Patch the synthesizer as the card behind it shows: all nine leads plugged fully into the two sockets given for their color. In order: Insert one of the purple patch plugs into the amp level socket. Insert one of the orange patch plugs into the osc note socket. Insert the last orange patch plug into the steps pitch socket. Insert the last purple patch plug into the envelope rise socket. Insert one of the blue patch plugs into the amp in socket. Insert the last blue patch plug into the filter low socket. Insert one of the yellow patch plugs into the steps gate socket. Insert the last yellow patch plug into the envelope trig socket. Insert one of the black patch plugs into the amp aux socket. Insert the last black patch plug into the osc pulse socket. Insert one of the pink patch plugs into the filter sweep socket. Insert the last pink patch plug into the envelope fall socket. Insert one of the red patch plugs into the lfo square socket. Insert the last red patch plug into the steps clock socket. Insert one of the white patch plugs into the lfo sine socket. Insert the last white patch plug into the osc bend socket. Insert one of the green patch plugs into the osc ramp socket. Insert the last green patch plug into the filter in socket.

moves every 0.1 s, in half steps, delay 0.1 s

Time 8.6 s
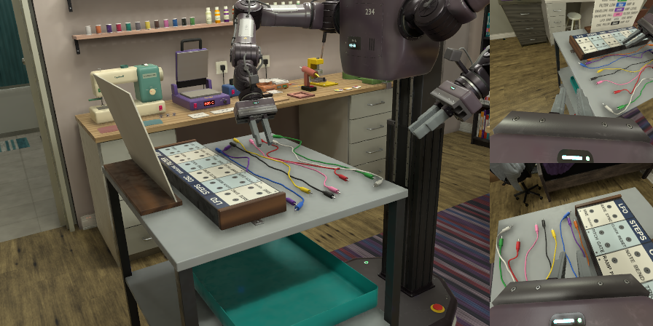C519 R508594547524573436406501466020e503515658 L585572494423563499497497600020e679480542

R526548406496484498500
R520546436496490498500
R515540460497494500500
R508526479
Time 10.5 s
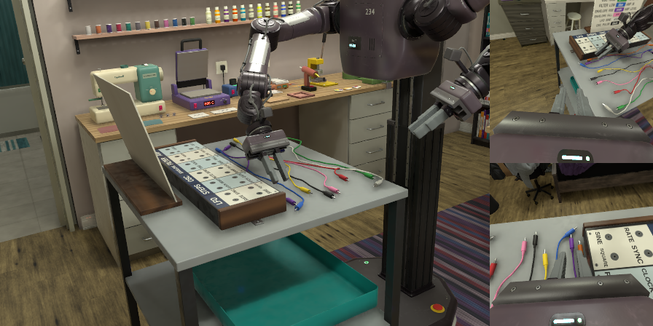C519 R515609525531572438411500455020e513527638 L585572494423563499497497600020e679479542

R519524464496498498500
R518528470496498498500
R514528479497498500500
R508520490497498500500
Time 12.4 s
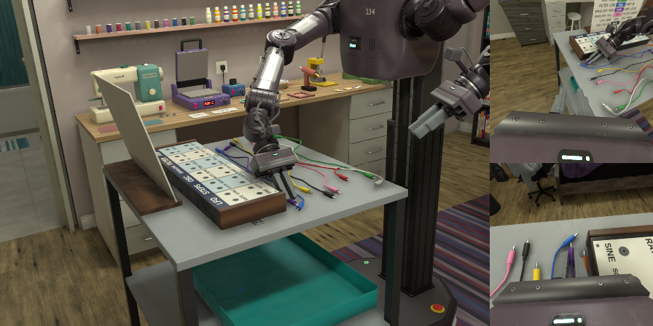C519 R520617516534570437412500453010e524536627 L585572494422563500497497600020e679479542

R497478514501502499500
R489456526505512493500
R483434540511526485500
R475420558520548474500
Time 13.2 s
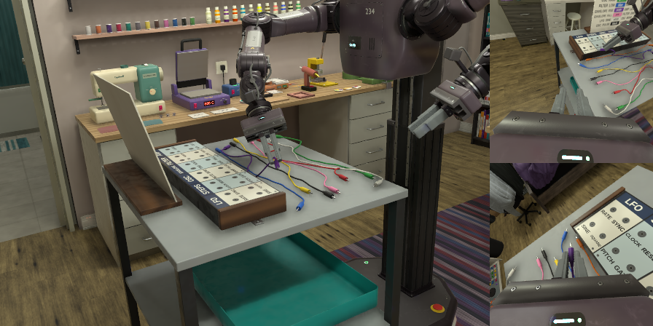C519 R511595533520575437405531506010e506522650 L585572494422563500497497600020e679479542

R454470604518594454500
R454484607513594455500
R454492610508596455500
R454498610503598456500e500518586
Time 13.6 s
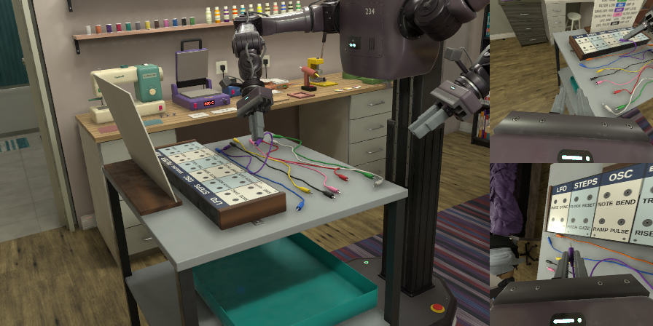C519 R501588555502579439448553567010e500524672 L585572494422563500497497600020e679479542

R452500611499598457500e506512584
R454500610495598459500e510510585
R454500610491598460500
R452498608485598462500
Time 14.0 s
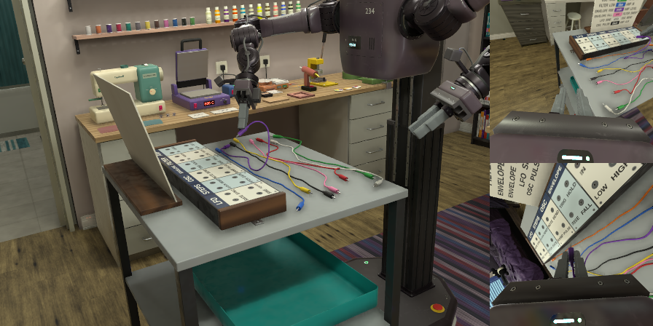C519 R490587579484581444525558577010e501527693 L585572494422563500497497600020e679480541

R451498610479598465500
R448498607475598466500
R441498602470598467500
R427498586466596471500e527496554
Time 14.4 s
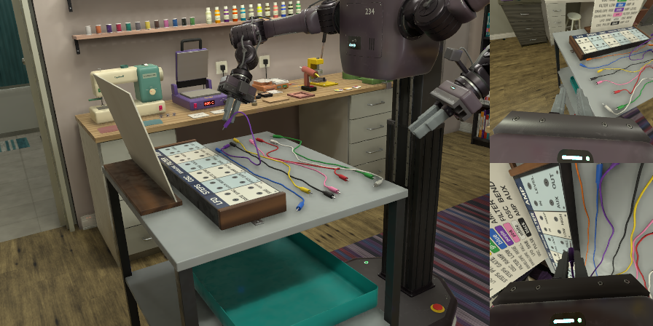C519 R478587603466580451582551526010e508529712 L585572494422563500497497600020e679480541

R410498568462594473500
R396496535459592475500
R391498502456590478500
R392500477458578484500
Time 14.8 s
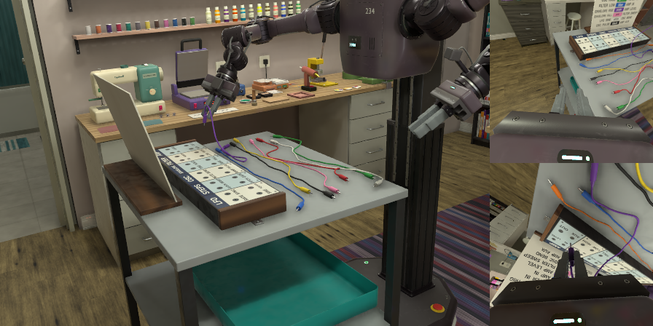C519 R456586617448576461578524443010e510531716 L585572494422563499497497600020e679480541

R397506467465562488500e471520432
R415522466475540493500
R436540474485522498500
R465548486
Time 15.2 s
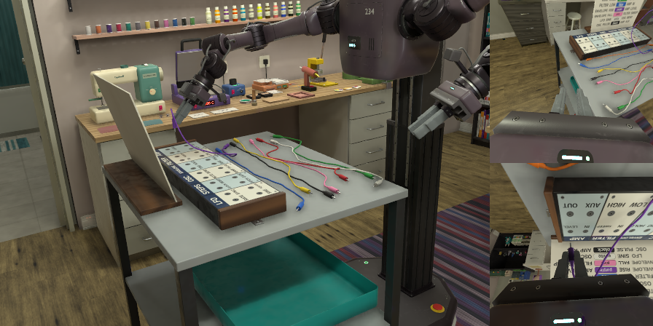C519 R436589611440573467550502414010e506535705 L585572493423563499497497600020e679480541

R487544495
R499530499
R500516500500500500500
R503506500
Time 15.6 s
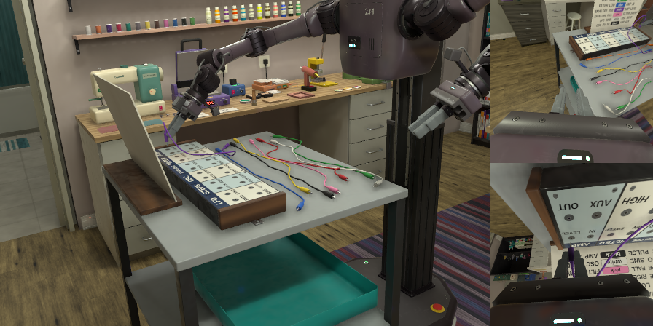C519 R431598609439572467547500412010e506539701 L585572494422563499497497600020e679480542

hold
hold
hold
R500500500
R499504499
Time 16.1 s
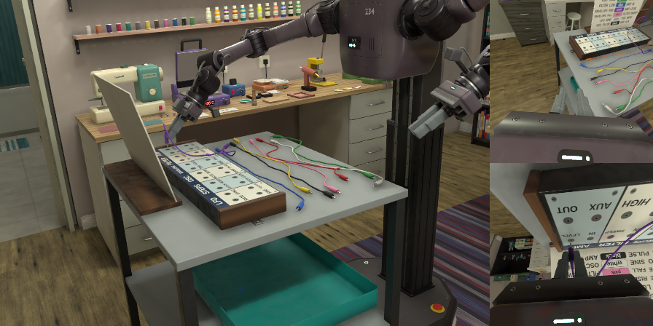C519 R431599609439572467547500412010e506539701 L585572494423563499497497600020e679480541

R500508500
R501508501
R501506501
R501508501
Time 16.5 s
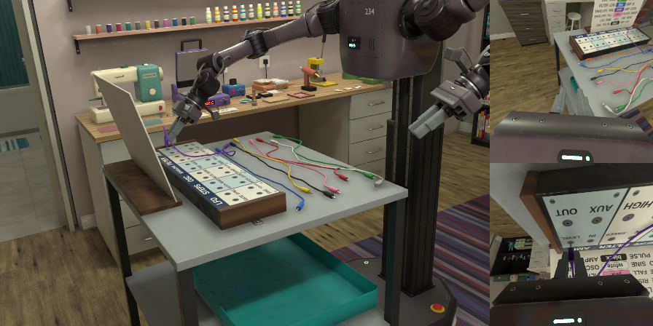C519 R431601608439572467547500412010e506540700 L585572494423563499497497600020e679480541

R501510501
R501514501
R500516503
R500518503
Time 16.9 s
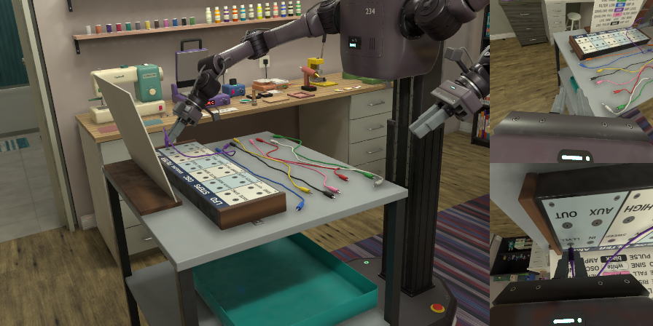C519 R431602608438571467547500412010e506540700 L585572494422563499497497600020e679480541

R500520503
R500524503
R500524503
R500526503
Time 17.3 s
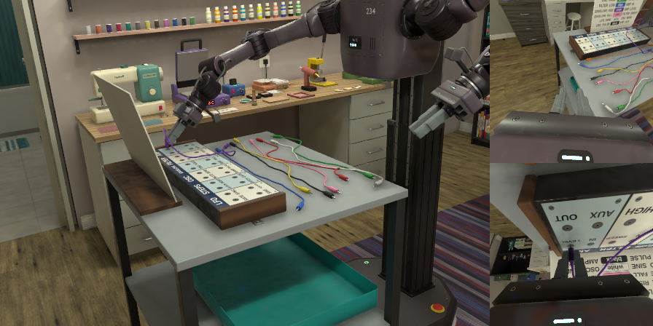C519 R431603608438571467546500411010e506541700 L585572494422563499497497600020e679480541

R500530503
R500534503
hold
R500528503
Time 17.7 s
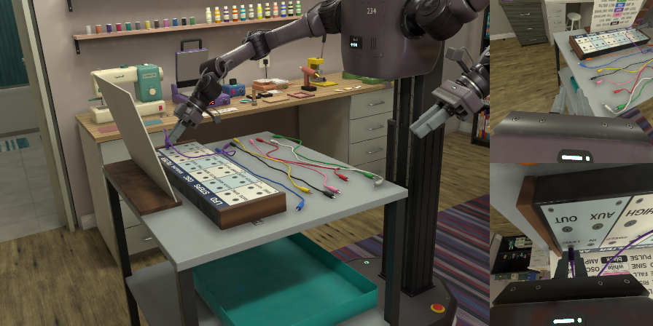C519 R431603608437570467546500411010e506541700 L586572494422563499497497600020e679480541

R500522503
R499516501
R499512501
R500510503
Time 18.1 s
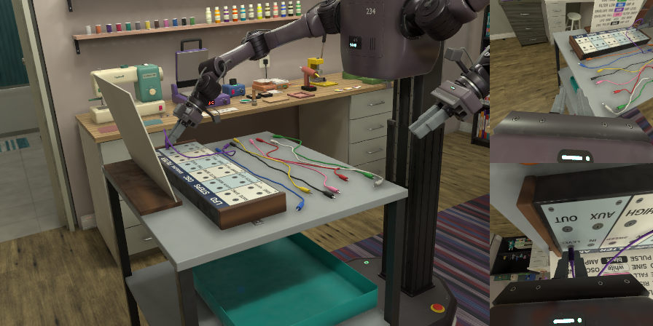C519 R431603608438571467547500411010e506541700 L585572494422563499497497600020e679480541

hold
hold
hold
R501512501
R501518501e497498494
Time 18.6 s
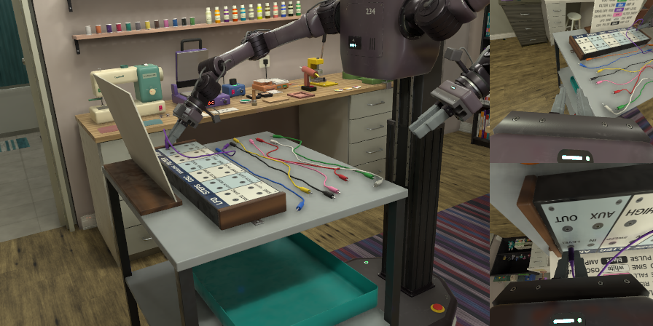C519 R431603608438571467547500412010e506541700 L585572494422563499497497600020e679480541

R503522503
R503526503
R503532503
R504536504
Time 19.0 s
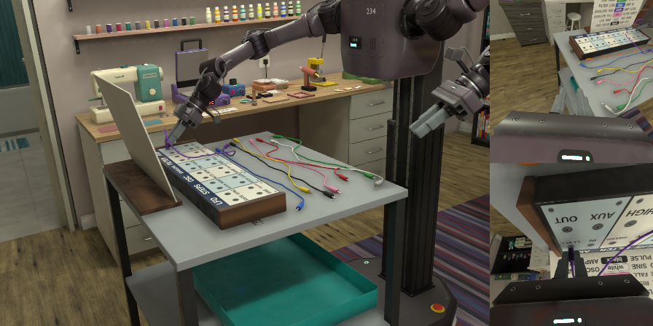C519 R431603608437570467546500411010e506541700 L585572494422563499497497600020e679480541

R504542504
R504546504
R504552504
R494504500500500500500
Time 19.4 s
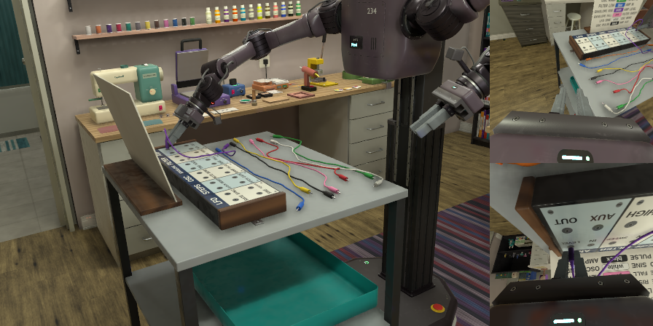C519 R431604608435568466546499411010e506541701 L586572494422563499497497600020e679480541

hold
R494500500500500497500
R497500500
hold
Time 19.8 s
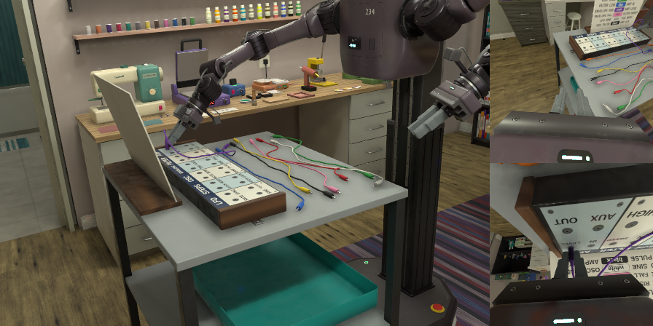C519 R431604608437570467546500411010e506541701 L585572494423563499497497600020e679480541

hold
R497498500
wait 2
R497500500
R499504501
R499510501
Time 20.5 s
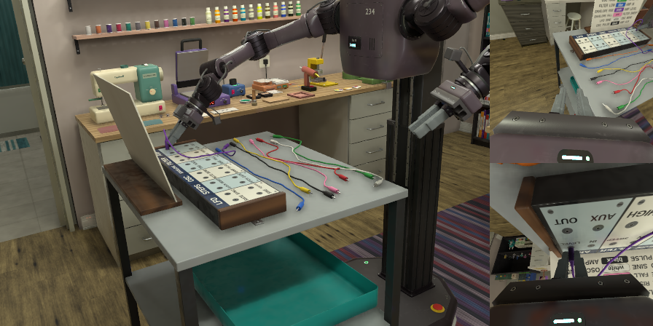C519 R431604608436570467546500411010e506541701 L585572494422563499497497600020e679480541

R499514501
R500518503
R500524503
R500528503
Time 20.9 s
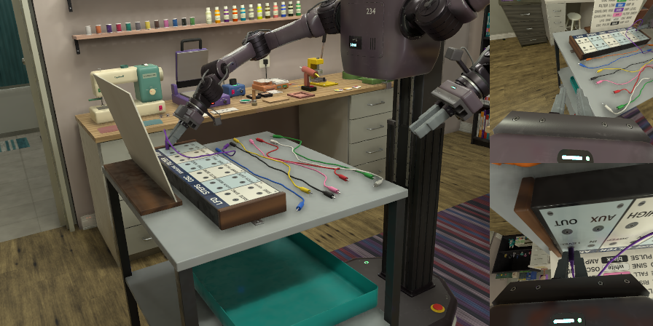C519 R431604608435568466546499411010e507542701 L585572494422563499497497600020e679480541

R501534504
R501538504
R501542504
R503548503
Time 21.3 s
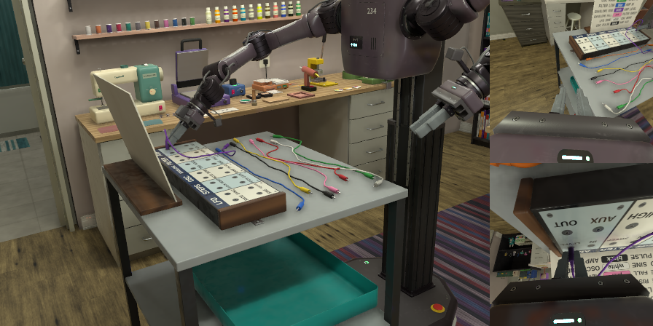C519 R431604608434567466545499411010e507542701 L586572494422563499497497600020e679480541

R504552504 L494500500
R504558504
R504562504
R504564504
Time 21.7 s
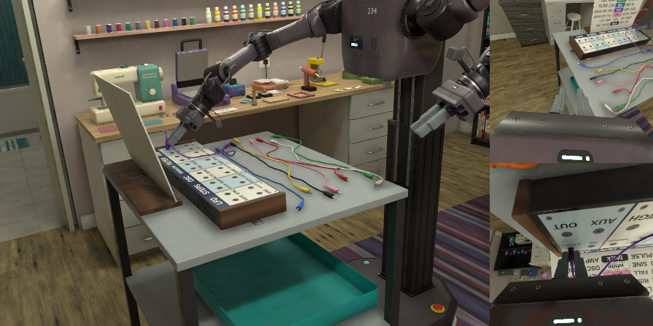C519 R431604608433565465545499411010e507543702 L586572494422563499497497600020e679480541

R494506500501500499500
hold
R493506498500500497500
hold
